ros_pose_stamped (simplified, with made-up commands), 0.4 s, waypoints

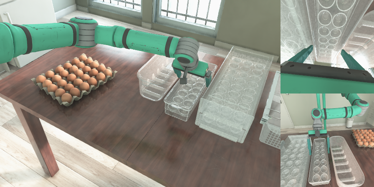R 309 -727 88, 43 -38 -82, 66 75 0, 125. Camera -480 -336 726, 75 -14 -65, -18 -98 0
pose: {position: {x: 0.3090, y: -0.7271, z: 0.0876}, orientation: {x: 0.336, y: 0.893, z: -0.105, w: 0.280}}
gripper: {position: 0.1248}

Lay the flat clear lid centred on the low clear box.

pose: {position: {x: 0.3074, y: -0.7262, z: 0.0929}, orientation: {x: 0.336, y: 0.893, z: -0.104, w: 0.280}}
gripper: {position: 0.1280}
